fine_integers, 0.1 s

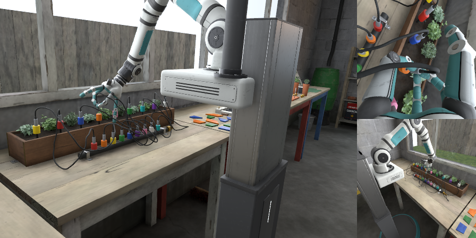R 645 113 179, 26 64 -72, 93 -38 0, 10, tips 0 -13 132, 89 -29 145, 6 11 132, -7 12 133, -100 -32 140. Base. Camera -383 826 455, 59 -77 -25, -78 -62 5
64485,11319,17917,-21439,-14409,-8611,980,0,-1264,13196,8900,-2856,14475,626,1098,13215,-655,1170,13294,-10036,-3224,13978,0,0,0

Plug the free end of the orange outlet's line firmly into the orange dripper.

64455,11370,17902,-21437,-14404,-8604,0,0,-467,12714,8908,-2850,14470,387,504,12724,-362,461,12737,-10009,-3227,14016,-10,-11,-1
